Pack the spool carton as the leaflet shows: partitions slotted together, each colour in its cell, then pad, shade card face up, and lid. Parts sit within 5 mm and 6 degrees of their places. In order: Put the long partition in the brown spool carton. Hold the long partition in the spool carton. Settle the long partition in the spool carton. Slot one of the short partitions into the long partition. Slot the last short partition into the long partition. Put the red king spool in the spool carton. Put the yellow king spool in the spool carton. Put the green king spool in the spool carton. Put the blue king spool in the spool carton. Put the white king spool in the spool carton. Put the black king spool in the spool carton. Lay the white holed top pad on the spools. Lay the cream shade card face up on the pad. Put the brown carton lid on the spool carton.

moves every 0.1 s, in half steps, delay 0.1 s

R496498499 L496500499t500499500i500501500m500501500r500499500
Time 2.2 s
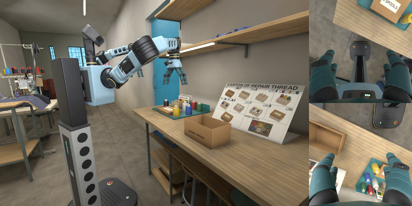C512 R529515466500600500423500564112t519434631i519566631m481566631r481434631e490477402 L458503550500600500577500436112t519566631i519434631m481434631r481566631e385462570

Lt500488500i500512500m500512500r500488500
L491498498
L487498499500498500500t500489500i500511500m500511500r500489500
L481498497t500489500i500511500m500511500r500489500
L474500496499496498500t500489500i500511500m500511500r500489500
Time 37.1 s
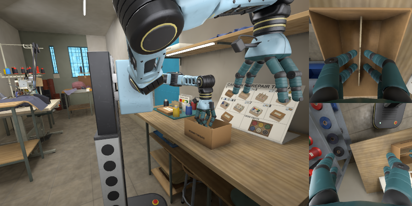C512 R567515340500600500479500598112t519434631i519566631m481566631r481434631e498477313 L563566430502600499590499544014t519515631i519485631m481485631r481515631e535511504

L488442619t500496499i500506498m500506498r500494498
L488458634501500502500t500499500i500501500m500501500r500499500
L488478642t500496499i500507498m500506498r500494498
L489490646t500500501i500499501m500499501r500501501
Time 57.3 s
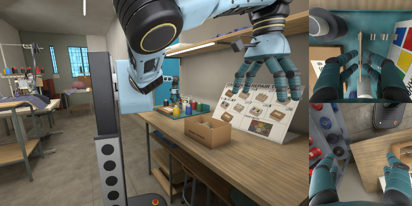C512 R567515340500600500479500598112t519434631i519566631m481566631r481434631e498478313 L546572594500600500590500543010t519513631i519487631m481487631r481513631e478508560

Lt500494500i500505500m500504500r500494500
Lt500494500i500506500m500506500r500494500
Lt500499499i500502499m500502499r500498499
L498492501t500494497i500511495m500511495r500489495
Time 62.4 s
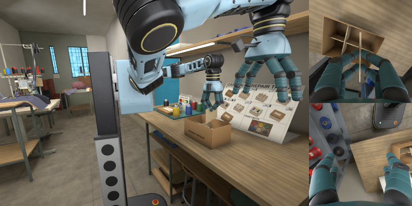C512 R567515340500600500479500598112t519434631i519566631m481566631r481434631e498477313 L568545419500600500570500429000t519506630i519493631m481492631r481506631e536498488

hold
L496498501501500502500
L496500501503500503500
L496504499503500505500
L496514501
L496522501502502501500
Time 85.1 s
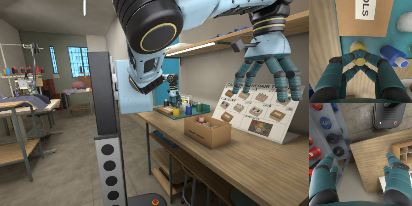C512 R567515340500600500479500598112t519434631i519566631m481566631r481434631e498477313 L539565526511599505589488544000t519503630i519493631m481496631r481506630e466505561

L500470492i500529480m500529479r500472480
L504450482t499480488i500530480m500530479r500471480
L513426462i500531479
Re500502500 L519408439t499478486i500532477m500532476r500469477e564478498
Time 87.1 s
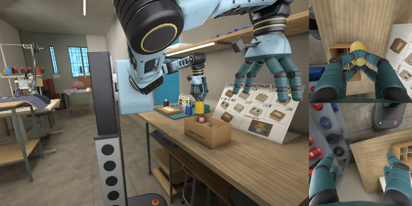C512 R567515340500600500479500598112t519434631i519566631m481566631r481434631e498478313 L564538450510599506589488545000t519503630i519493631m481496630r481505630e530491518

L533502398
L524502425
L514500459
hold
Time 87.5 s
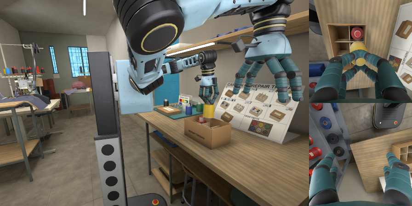C512 R567515340500600500479500598112t519434631i519566631m481566631r481434631e498477313 L570539432510599506589488544000t519503630i519493631m481496630r481505630e534491499

hold
hold
hold
hold
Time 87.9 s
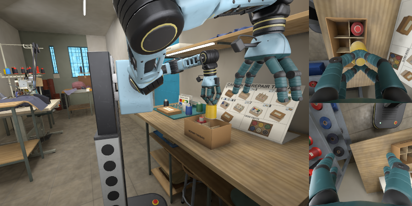C512 R567515340500600500479500598112t519434631i519566631m481566631r481434631e498478313 L571539429511599505589488544000t519503630i519493631m481496630r481505630e535491497

L498510501
L496522501
L497544503
L499560502498500501500
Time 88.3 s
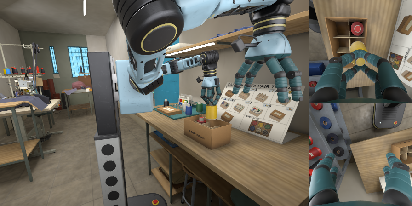C512 R567515340500600500479500598112t519434631i519566631m481566631r481434631e498478313 L571540429511599506589488544000t519503630i519493631m481496630r481505630e535491497

L499574502
L499578502
L497578503
L497574503498500499500
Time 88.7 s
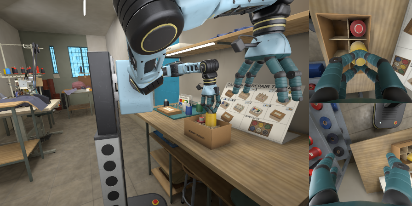C512 R567515340500600500479500598112t519434631i519566631m481566631r481434631e498478313 L571553429510599505589489545000t519503630i519493631m481496630r481505630e536498498

L497564503
L499550502
L498534501
L498520501
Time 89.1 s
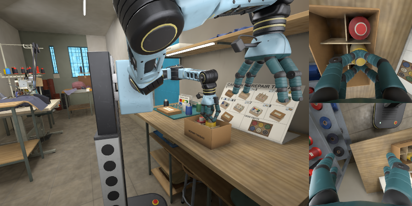C512 R567515340500600500479500598112t519434631i519566631m481566631r481434631e498478313 L571564430511599504589489545000t519503630i519493631m481496630r481505630e536502498

L496510501
Lr500466474
Lt500483489i500528481m500527481r500473482
Lt500496497i500511494m500509494r500490495
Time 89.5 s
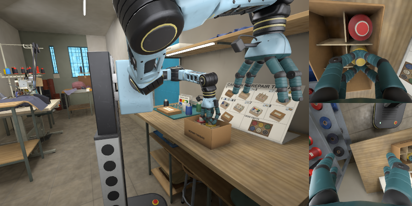C512 R567515340500600500479500598112t519434631i519566631m481566631r481434631e498478313 L571566429511599504589488545000t519503630i519493631m481496630r481505630e536503498

L499500502t500506501i500498500m500495500r500504500
Lt500507501i500496501m500494501r500505501
Li500496501
hold
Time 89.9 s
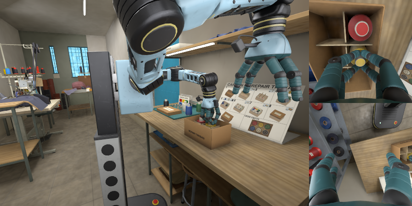C512 R567515340500600500479500598112t519434631i519566631m481566631r481434631e498478313 L571566429511599504589489545002t519510631i519491631m481491631r481509631e536503498

hold
Li500498500m500499500
Li500498500
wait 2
L496492501t500502500i500496501m500498500r500502500
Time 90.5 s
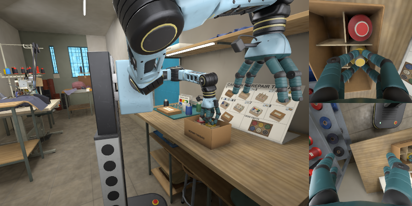C512 R567515340500600500479500598112t519434631i519566631m481566631r481434631e498478313 L571566429511599504589489545005t519511631i519490631m481490631r481510631e536503498

L497482503t500506500i500492501m500494500r500506500
L498456509i500493500
L502438522501502502500i500497500
L507444558
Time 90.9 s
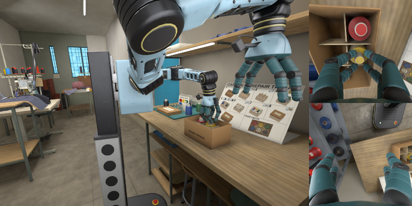C512 R567515340500600500479500598112t519434631i519566631m481566631r481434631e498478313 L571562430511599504589488545016t519516631i519483631m481485631r481515631e536502498

L515464595
L521484627500500500500
L522494639
L521496643
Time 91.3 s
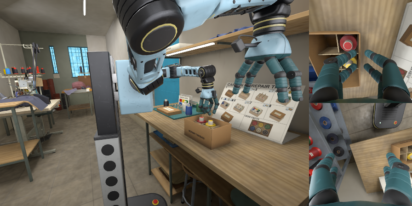C512 R567515340500600500479500598112t519434631i519566631m481566631r481434631e498478313 L574556448511599504589489544017t519516631i519484631m481484631r481516631e532499514

L521498641
L523498641
L523498643
L523498643
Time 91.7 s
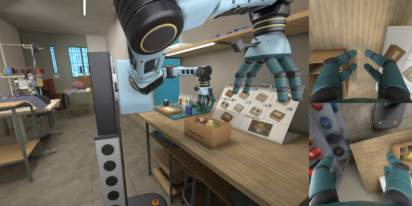C512 R567515340500600500479500598112t519434631i519566631m481566631r481434631e498478313 L579556471511599503589489544017t519516631i519484631m481484631r481516631e525499529

L521498643
L521498641e451494556
L521498641504498499500e456494547
L522498637
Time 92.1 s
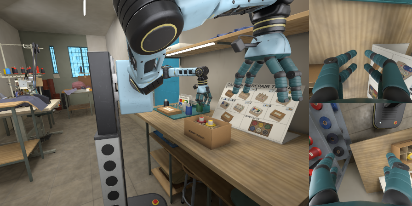C512 R567515340500600500479500598112t519434631i519566631m481566631r481434631e498478313 L582555492510599504589489544017t519516631i519484631m481484631r481516631e518500538

L521498633
L519500627
L520500621
L517502613
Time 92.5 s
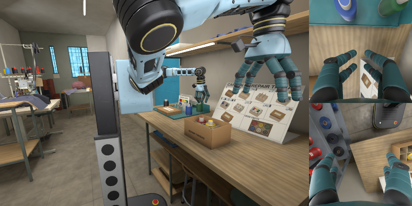C512 R567515340500600500479500598112t519434631i519566631m481566631r481434631e498478313 L587555516510599505589489544017t519516631i519484631m481484631r481516631e511500545

L515504606
L515504597
L514506593
L513506590
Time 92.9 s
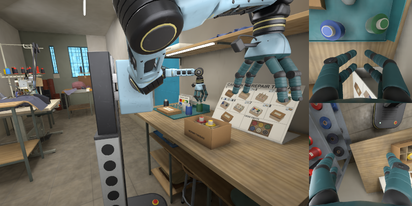C512 R567515340500600500479500598112t519434631i519566631m481566631r481434631e497478313 L590556533510599505589489544017t519516631i519484631m481484631r481516631e509501546

L513506588
L512506586
L511506582
L510506568
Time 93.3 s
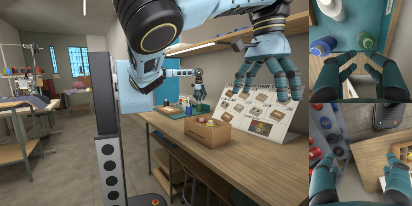C512 R567515340500600500479500598112t519434631i519566631m481566631r481434631e497478313 L592557546510599504589489545017t519516631i519484631m481484631r481516631e510502546

L507504550
hold
L501500512
hold
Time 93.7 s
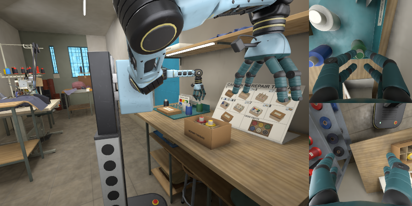C512 R567515340500600500479500598112t519434631i519566631m481566631r481434631e497478313 L594558554511599505589488545017t519516631i519484631m481484631r481516631e511502545

hold
hold
L498504499
L498512499
L498526499
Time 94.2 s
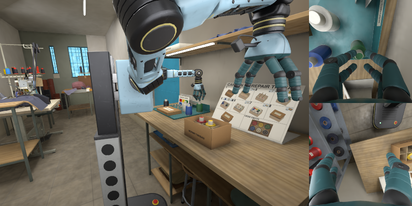C512 R567515340500600500479500598112t519434631i519566631m481566631r481434631e497478313 L594559554511599505589488544017t519516631i519484631m481484631r481516631e511503545

L498536499
L498536499
L498528499
L496516499
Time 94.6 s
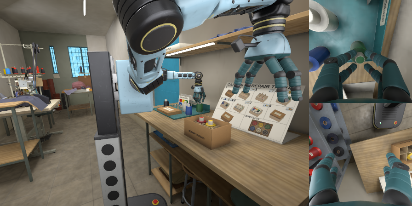C512 R567515340500600500479500598112t519434631i519566631m481566631r481434631e497478313 L594564553511599505589488545017t519516631i519484631m481484631r481516631e512504544

L498506499501500498500
hold
L498500501t500495500i500505500m500505500r500495500
hold
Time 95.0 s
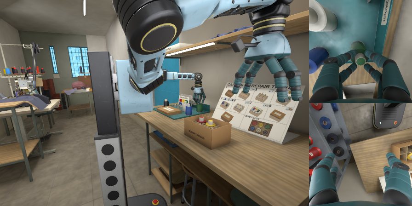C512 R567515340500600500479500598112t519434631i519566631m481566631r481434631e497478313 L594565553511599506589487544017t519516631i519484631m481484631r481516631e511505545

Li500505500m500505500r500495500
Lt500495500i500506500m500505500r500495500
Lt500495500i500505500m500505500r500495500
Lt500495500i500505500m500505500r500495500
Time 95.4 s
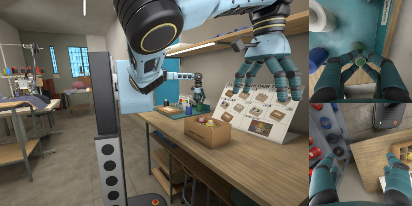C512 R567515340500600500479500598112t519434631i519566631m481566631r481434631e498478313 L594566553511599506589487544003t519509631i519491631m481490631r481509631e511505545

Lt500495500i500505500m500505500r500495500
Lt500496499i500507498m500506498r500494498
Lt500488494i500519490m500518491r500482491
Lt499483490i500527483m500526484r500474484
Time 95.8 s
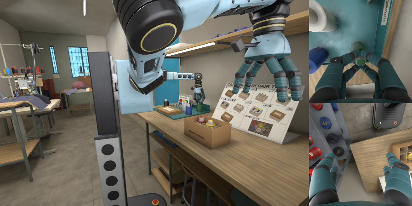C512 R567515340500600500479500598112t519434631i519566631m481566631r481434631e498478313 L594566553511599506589487544000t519506631i519494631m481494631r481506631e511505545

Lt499481489i500529481m500528482r500472482
hold
L496496501
L496488501
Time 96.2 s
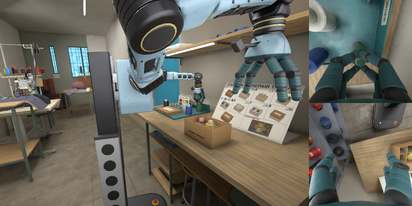C512 R567515340500600500479500598112t519434631i519566631m481566631r481434631e497478313 L594566553511599506589487544000t519504630i519495631m481495631r481505631e511505545

L497478497
L495458481
L494438460
L492418432t500481489i500530480m500528480r500471480
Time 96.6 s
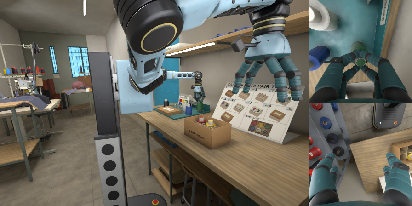C512 R567515340500600500479500598112t519434631i519566631m481566631r481434631e497478313 L594560551512599506589487544000t519504630i519495631m481495631r481505631e510503546

L488408408t500479487i500533476m500531477r500468477
L486404392t500477485i500535473m500534474r500465473
L486408386t500476484i500537471m500535472r500464472e509460487
L486426377e516464481
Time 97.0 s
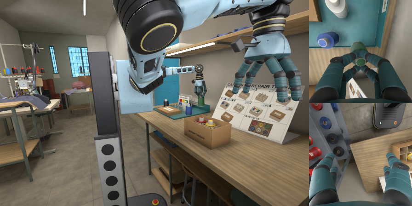C512 R567515340500600500479500598112t519434631i519566631m481566631r481434631e498477313 L592545535512599506588486545000t519504630i519495631m481495630r481505631e510497545

L486446369e524470475
L484468361e531478469
L483484356
L482494352
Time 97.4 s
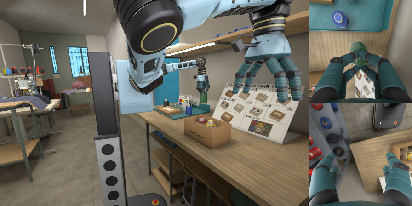C512 R567515340500600500479500598112t519434631i519566631m481566631r481434631e498478313 L590538513512599507589486544000t519504630i519495631m481495630r481505631e514493541

L481496350
L481496350
L481498350
L481498350
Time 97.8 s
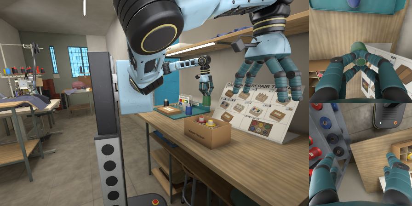C512 R567515340500600500479500598112t519434631i519566631m481566631r481434631e498478313 L587538488512599507589487545000t519504630i519495631m481495630r481505631e521491533

L479500350
L480500352
L480500352498502501500
L480500352
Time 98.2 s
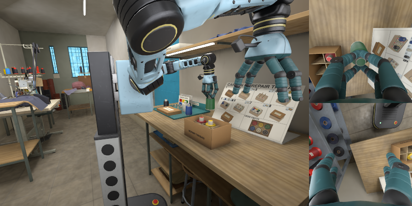C512 R567515340500600500479500598112t519434631i519566631m481566631r481434631e498478313 L584538466511599507589487544000t519504630i519495631m481495630r481505631e527491523

L480500352
L480500352
L480500354
L480500354
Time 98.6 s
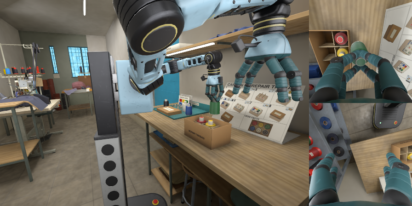C512 R567515340500600500479500598112t519434631i519566631m481566631r481434631e498478313 L581539442511599506589488544000t519504630i519495631m481495630r481505631e533490505

L482500360
L483498382
L487498412
L491498451
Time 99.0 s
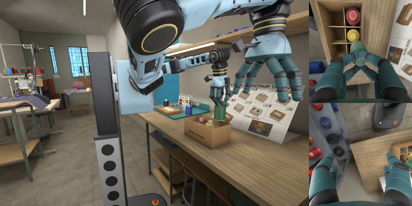C512 R567515340500600500479500598112t519434631i519566631m481566631r481434631e498478313 L578539418510599507589488544000t519504630i519495631m481495630r481505631e534490481

hold
hold
hold
hold
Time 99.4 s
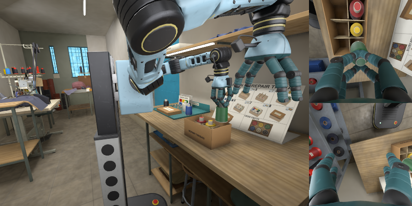C512 R567515340500600500479500598112t519434631i519566631m481566631r481434631e498478313 L578539415511599506589488544000t519504630i519495631m481495630r481505631e533490478

hold
hold
L499500502498498501500
L497504505496498501500
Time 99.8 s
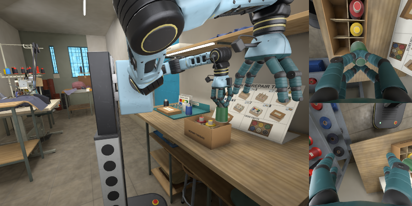C512 R567515340500600500479500598112t519434631i519566631m481566631r481434631e498478313 L578539415511599506589488544000t519504630i519495631m481495630r481505631e533490478

L497512505
L497534505
L497556503
L496574501
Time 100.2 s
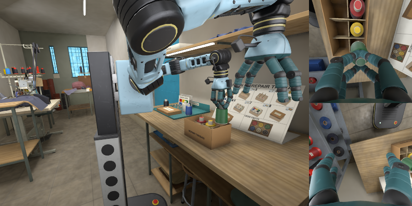C512 R567515340500600500479500598112t519434631i519566631m481566631r481434631e498478313 L578544415511599504589489545000t519504630i519495631m481495630r481505631e534493480

L496582501
L496582501
L499580502
L497568503
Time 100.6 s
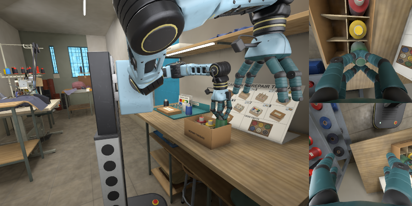C512 R567515340500600500479500598112t519434631i519566631m481566631r481434631e498478313 L578557415510599504589489545000t519504630i519495631m481495630r481505631e535499480

L496554501
L496536501
L496522501
hold
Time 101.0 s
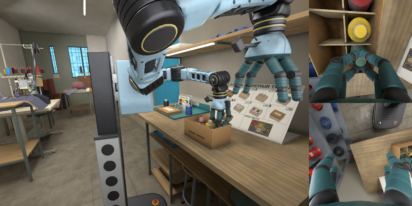C512 R567515340500600500479500598112t519434631i519566631m481566631r481434631e498478313 L578565415510599504589489545000t519504630i519495631m481495630r481505631e535503480

Lt500477485i500536472m500535473
Lt500483490i500528480m500527481r500472481
Lt500496497i500511494m500510494r500490494
Lt499505501i500497500m500496500r500504500
Lt499506501i500495500m500494500r500505500
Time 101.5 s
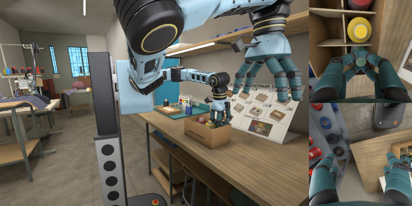C512 R567515340500600500479500598112t519434631i519566631m481566631r481434631e498478313 L578566415510599504589489545000t519506630i519494631m481494630r481506631e535503480

hold
hold
hold
hold
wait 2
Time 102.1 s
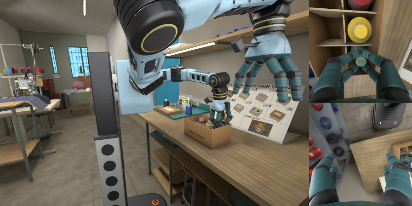C512 R567515340500600500479500598112t519434631i519566631m481566631r481434631e498478313 L578566415510599504589489545005t518511631i519490631m481489631r481510631e535503480

hold
L497498503
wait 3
L499492502498500501500t500502500i500498500m500498500r500502500
L497480505498502501500t500505500i500494500m500495500r500506500
L497456513499506502500
L495438528501510502500
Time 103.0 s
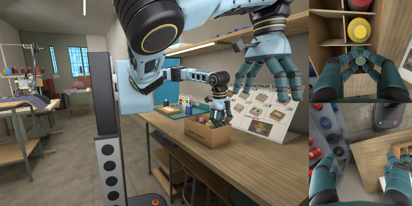C512 R567515340500600500479500598112t519434631i519566631m481566631r481434631e498478313 L578563416510599503589490544013t518514631i519486631m481486631r481514631e535502481

L492444562501522504500
L488466594502534506500
L486486620502544508500
L485494632504548509500
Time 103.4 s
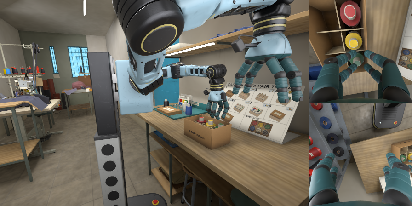C512 R567515340500600500479500598112t519434631i519566631m481566631r481434631e498478313 L577556425509600503594491532016t518516631i519484631m481484631r481516631e536498489

L484498635504550509500
L483498633504550509500
L483498631504550509500
L483498633504550509500
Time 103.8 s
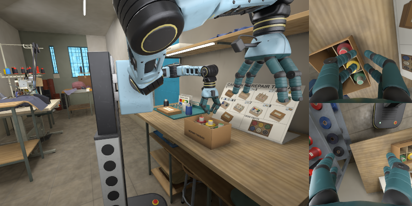C512 R567515340500600500479500598112t519434631i519566631m481566631r481434631e498478313 L575556450505600502600495501016t518516631i519484631m481484631r481516631e532497514

L483498633504548509500
L484498635504548509500
L483500633504548509500
L483500633504550509500e446498576
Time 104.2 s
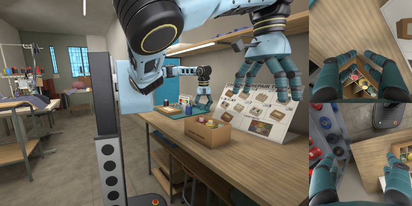C512 R567515340500600500479500598112t519434631i519566631m481566631r481434631e498478313 L573555469502600503597499477016t518516631i519484631m481484631r481516631e526498526

L484500628504548509500e446498568
L486500626504548509500e444498562
L484500620504544507500e448502553
L485502616504544507500e450502546
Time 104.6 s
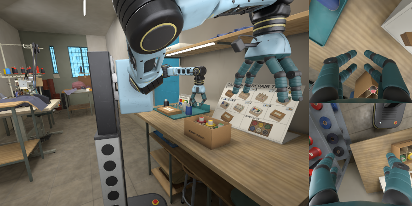C512 R567515340500600500479500598112t519434631i519566631m481566631r481434631e497477313 L570555492498600505585504448016t518516631i519484631m481484631r481516631e515498541

L485502609502540508500
L486504605502538506500
L487504599503536505500
L488506594503536505500
